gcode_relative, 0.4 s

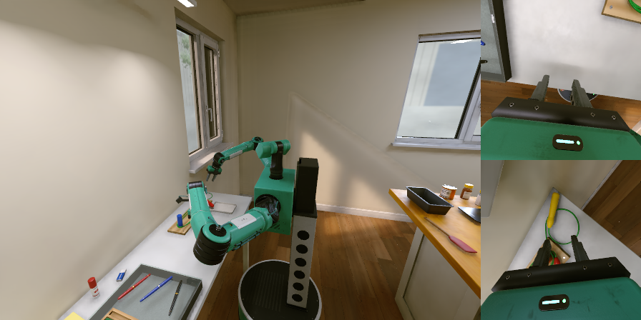R 608 -263 950, 42 3 -91, -62 -72 -31, 42. L 397 322 969, 1 -1 -100, 1 -100 1, 48. Base. Camera -67 1088 1606, 28 -91 -31, -96 -29 -1

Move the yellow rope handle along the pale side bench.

T1 G91 G1 X43.6 Y-7.9 Z-51.3 A11.4 B-3.3 C-16.4 S41.9
T2 G91 G1 X-0.3 Y-0.6 Z0.1 A-0.2 B0.0 C0.2 S47.9
